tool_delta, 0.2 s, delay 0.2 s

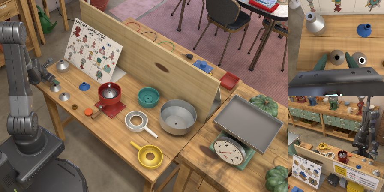R -486 1354 1242, 26 88 39, 83 0 -56, 60. Base. Camera 1423, 4 76 64, 100 -6 0

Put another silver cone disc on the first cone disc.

R493501516500500500483 B500500500
